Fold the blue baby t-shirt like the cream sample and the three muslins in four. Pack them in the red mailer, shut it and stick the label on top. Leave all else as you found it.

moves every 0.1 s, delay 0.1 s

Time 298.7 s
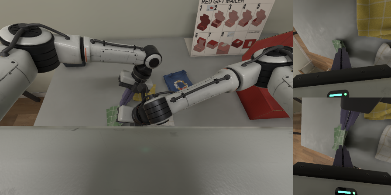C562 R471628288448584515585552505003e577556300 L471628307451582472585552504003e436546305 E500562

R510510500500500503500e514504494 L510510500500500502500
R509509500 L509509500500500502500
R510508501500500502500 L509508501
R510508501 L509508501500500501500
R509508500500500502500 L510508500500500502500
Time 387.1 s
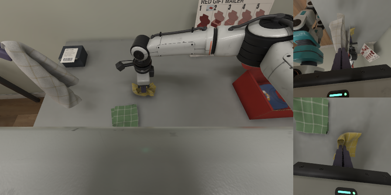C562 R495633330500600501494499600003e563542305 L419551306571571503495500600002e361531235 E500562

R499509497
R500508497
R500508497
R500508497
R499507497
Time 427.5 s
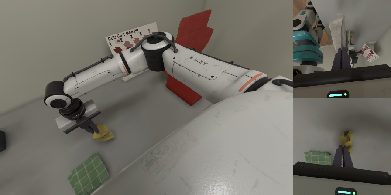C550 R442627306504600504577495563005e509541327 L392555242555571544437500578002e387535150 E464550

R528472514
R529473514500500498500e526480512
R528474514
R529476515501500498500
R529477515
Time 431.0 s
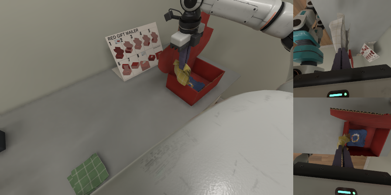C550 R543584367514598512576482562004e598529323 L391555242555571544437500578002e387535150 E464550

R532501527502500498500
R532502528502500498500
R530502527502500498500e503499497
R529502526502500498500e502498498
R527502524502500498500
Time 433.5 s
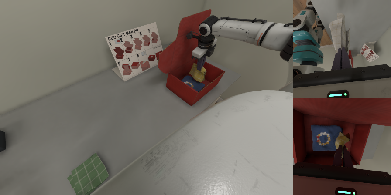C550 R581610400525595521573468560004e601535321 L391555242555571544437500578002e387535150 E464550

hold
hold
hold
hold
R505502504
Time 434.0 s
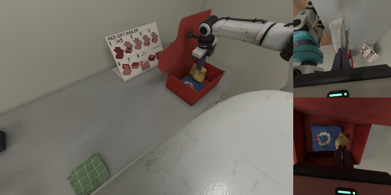C550 R581610400525595521573468560004e601535321 L391555242555571544437500578002e387535150 E464550

R510504508501500499500
R511506509e497498501
R509507507e497497502 Le501498498
R506507504
R503507502501500499500
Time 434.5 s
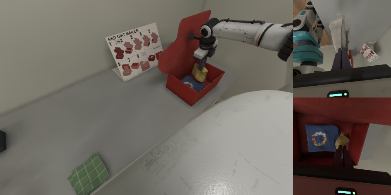C550 R585613403525594521573467560004e600535322 L391555242555571544437500578002e387535150 E464550

R500508500
R498510498
R496511497
R494512496
R493512495
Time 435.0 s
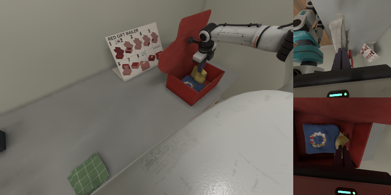C550 R585619402526594522573466559004e599536322 L391555242555571544437500578002e387535150 E464550

R493512494
R492513493
R491513493
R490513492
R490512492
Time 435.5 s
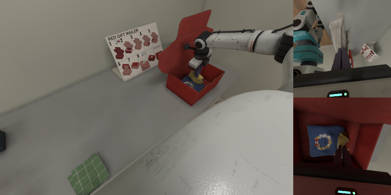C550 R581625399526594522573466559004e599537323 L391555242555571544437500578002e387535150 E464550

R491511492
R491511492
R492510493
R491508493
R491508493
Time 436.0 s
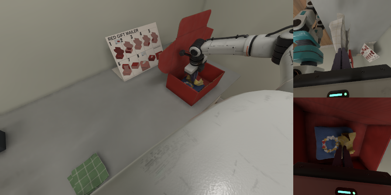C550 R576631395526594522573466559004e598538324 L391555242555571544437500578002e387535150 E464550

R492507493
R495504496
R498501499
hold
hold
R499500499499500501505
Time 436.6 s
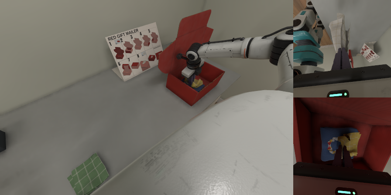C550 R572634392526594522573466559004e597538324 L391555242555571544437500578002e387535150 E464550

R498500499498500502512
R498500498497500503500
R497500498497500504518
R496500497496500505500
R496500496496500505507
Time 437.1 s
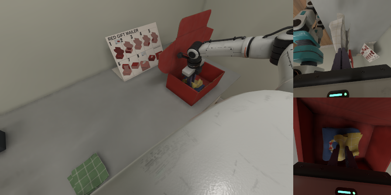C550 R571634392522596518574471561022e597538324 L391555242555571544437500578002e387535150 E464550

R495500496496500505500
R495500496496500505506
R494500495496500505500
R494500495496500505500
R493500494497500504500
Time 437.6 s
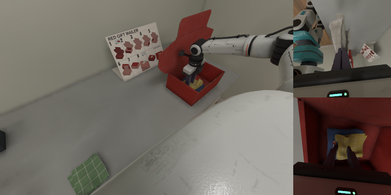C550 R568634389513599511576483562035e598538323 L391555242555571544437500578002e387535150 E464550

R492500493497500504500
R491501492497500504500
R490501492497500503496
R489501491497500503500
R490500492497500504494
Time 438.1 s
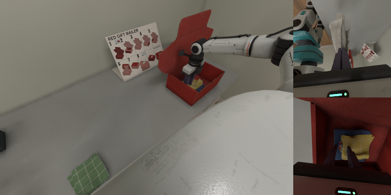C550 R563634385505600505577493563035e598539323 L391555242555571544437500578002e387535150 E464550

R493500494497500504504
R496500496497500503500
R497497498498500502500
R499492499
R500486500
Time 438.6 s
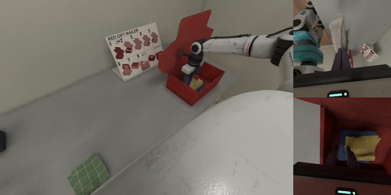C550 R560634383500600500577500563029e598539323 L391555242555571544437500578002e387535150 E464550

R500483500
R500481500500500499504
R500479499501500499500
R500476499501500499500
R500475498501500499500
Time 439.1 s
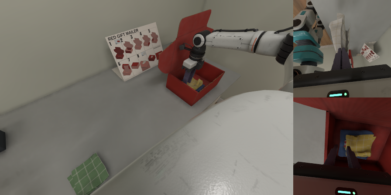C550 R560624383500600501577499563033e601537321 L392555242555571544437500578002e387535150 E464550

R499472498501500498500
R499470497
R498467497501500499500
R498468496501500499500
R499480497500500499500
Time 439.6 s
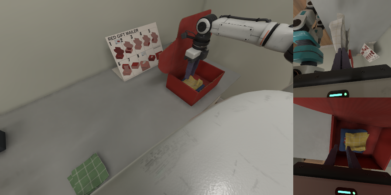C550 R560608381502600504577496563033e603535319 L392555242555571544437500578002e387535150 E464550

hold
hold
hold
R490497490499493500503
R480494481499487501506
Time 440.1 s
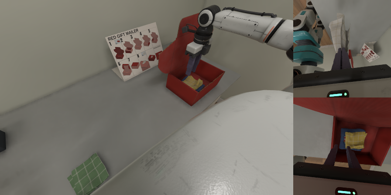C550 R560603381503600504577495563033e603534319 L391555242555571544437500578002e387535150 E464550

R476493477499484501500
R476494477498484501509
R476496477498484501500
R476497477498484501500
R475497476498484501500
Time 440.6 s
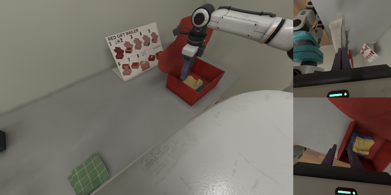C550 R548600369501600502557498582042e604534318 L392555242555571544437500578002e387535150 E464550

R475498476498484501504
R475500476499483501500
R474501475500482501500
R473502475500482501500
R473503475499482500504e487496509
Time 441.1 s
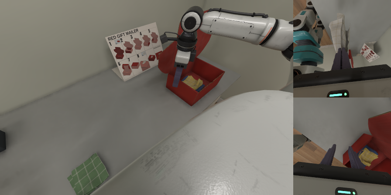C550 R534599356500600501528499596046e601534321 L391555242555571544437500578002e387535150 E464550

R472504474499482500500
R471504473500481500500
R472506473500481500500
R472506473500482500504
R472507473499482501500
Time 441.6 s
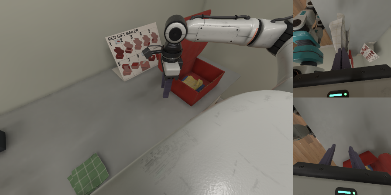C550 R518602342500600501493499600050e592533327 L392555242555571544437500578002e387535150 E464550

R471507474499482501500
R471508474500482500500e473497513
R471508473500482500504 Le501498498
R472508473500482500500 L500500500501500500500
R473509473500482501500
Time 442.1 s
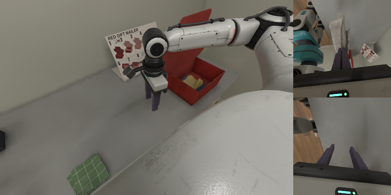C550 R503605327500600501459499591058e578532334 L392555242555571544437500578002e387535150 E464550

R473510474499482501500
R473509475499482500504
R473509476500482500500
R474508476500481501500
R476508477500481501500
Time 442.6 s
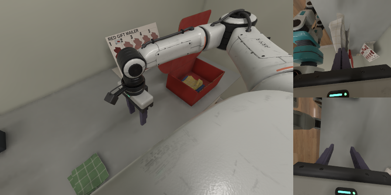C550 R488611313500600500431500572062e558534339 L392555242555571545437500578002e388533149 E464550

R476508477500482501500
R477509478500482500500
R478509478500482500505
R478508479500483501500
R479508479500483501500
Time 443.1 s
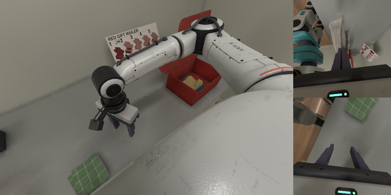C550 R475616300500600500410500544062e539538338 L392555242555571545437500578002e388533149 E464550

R479509480500483500500
R479510480500482500500
R480510480500482500500
R481510481500483501500
R481509481500483501500e477503490
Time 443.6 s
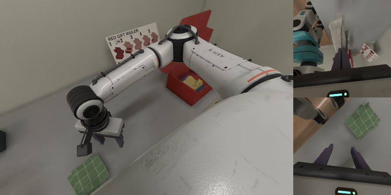C550 R464621289500600500401500512067e523541334 L392555242555571545437500578002e388533149 E464550

R481509481500482501503e477502489
R481510482500482500500
R482511482500483500500
R483511482500483501500
R484510484500484501503
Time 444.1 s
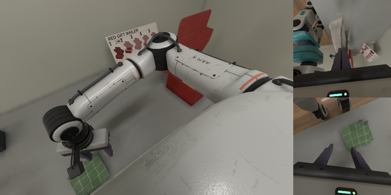C550 R453627278500600500403500476071e507545325 L392555242555571545437500578002e387534149 E464550

R490505490500490500494
hold
R500500500
hold
hold
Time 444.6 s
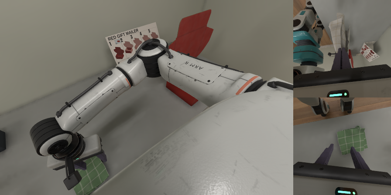C550 R449629274500600500407500464064e504545323 L392555242555570545437500578002e387534149 E464550

hold
R500508498500494500500
R500516496500488500505
R499518494500486500500
R499516494500486501503
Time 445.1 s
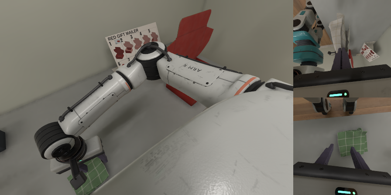C550 R449633273500600500411500454064e504547322 L392555242555571545437500578002e387534149 E464550

R500514497500486500500
R499513498500487500500
R499512499500492500500
R500511499
R500509500
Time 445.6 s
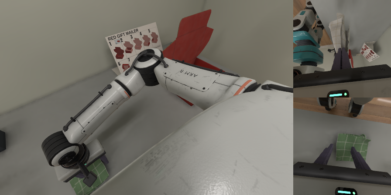C550 R449640272500600500423500436067e502551320 L392555242555570545437500578002e387534150 E464550

R500509500
R500507500
R500506500
R500505500
R500504500
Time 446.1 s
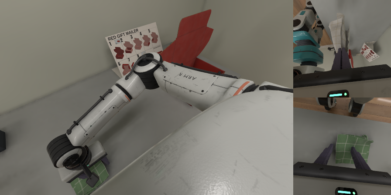C550 R449645272500600500423500436067e502554319 L392555242555570545437500578002e387534149 E464550

hold
R500503500500500500494
hold
R498503499500500500488
R497503498
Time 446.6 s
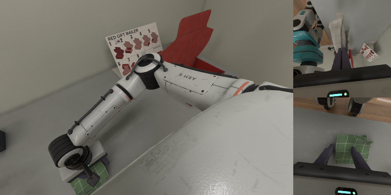C550 R448645272499600500423499436061e502554320 L392555242555570545437500578002e387534149 E464550

R498503498501500499492
R498503498
R498503498500501499495
R497503498
R498503498500500500494
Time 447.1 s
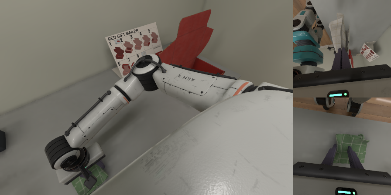C550 R447645270499600499422499437042e501554318 L392555242555571545437500578002e387534150 E464550

R498503498
R498503498500500500493e496498497
R497503497
R497503498500500500494
R498503497
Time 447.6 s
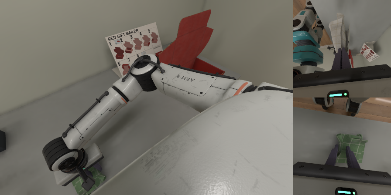C550 R445645269498600499423498437024e500554318 L392555242555570545437500578002e387534150 E464550

R498503497500500500493
R497503497
R498503498500500500494
R498503497
R497503497500500500495
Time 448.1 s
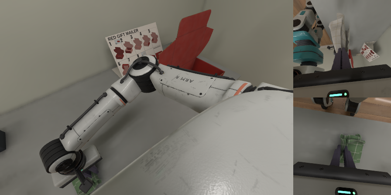C550 R444645268497600499423497437012e499554316 L392555242555570545437500578002e387534149 E464550

R497503497
R497503498
R498503498499500501500
R498503498
hold
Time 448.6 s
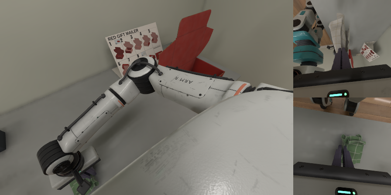C550 R442645267497600498423496437006e498554316 L392555242555570545437500578002e387533149 E464550

hold
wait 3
R500501499
R500499499
R499496499500500500495
R499494500
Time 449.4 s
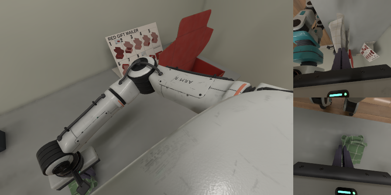C550 R442644267497600498423496437004e498554315 L392555242555570545437500578002e388533149 E464550

R500492500500501500500
R500491500500502499500
R499490499501502499500
R498489499501502499500
R498488499
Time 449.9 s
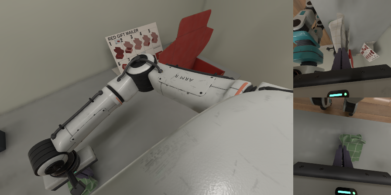C550 R442640266498600499421497438003e498552316 L392555242555570545437500578002e387534149 E464550

R498487499500502499500
R499486499500502499500
R499485500501502499500
R499484500501502499500
R498484499
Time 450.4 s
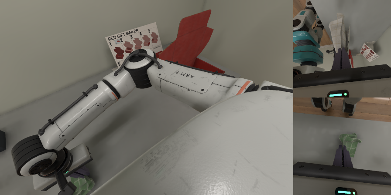C550 R441632266499600500419499441003e496549315 L392555242555570545437500578002e387534149 E464550

R499490499500501500500
hold
hold
hold
hold
E512505
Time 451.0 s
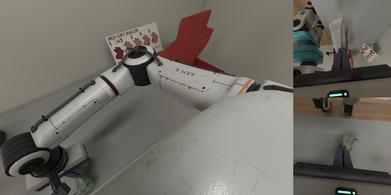C550 R441628266499600500418499442003e496546315 L392555242555570545437500578002e387534149 E464550

E539515
E572527
E596536
E603538
E588533
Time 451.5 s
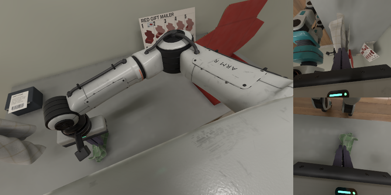C558 R457626286499600500403499475003e526544313 L403553281567570522469500595002e366531196 E485558

E556521
hold
hold
hold
hold
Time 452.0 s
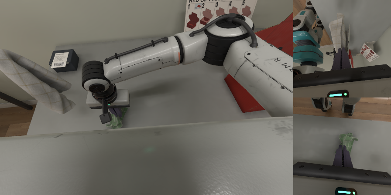C562 R468625294499600500400499494003e541543307 L414551300570570509488500599002e362530224 E496562

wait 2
E498499
E481493
E452482
E420470
E400462
E400462
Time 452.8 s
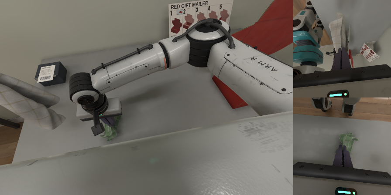C558 R459626288499600500402499478003e529544312 L404552284568570520472500596002e365531201 E487558

E420470
hold
hold
hold
hold
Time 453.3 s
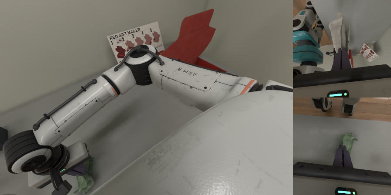C550 R441628266499600500418499443003e497546315 L392555243555570544438500578002e387533150 E464550

hold
hold
hold
R500485501500507500500
R501470502500513500500
R502465503500515500500e502478505
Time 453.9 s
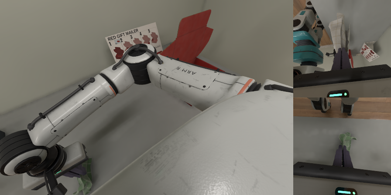C550 R441622266499600500413499450003e497544317 L392555242555570545437500578002e388533149 E464550

R503466503500515499500e502480504
R503468505500515499500e504483505
R504471505500515499500
R505475505500515500500
R506479506500515500500
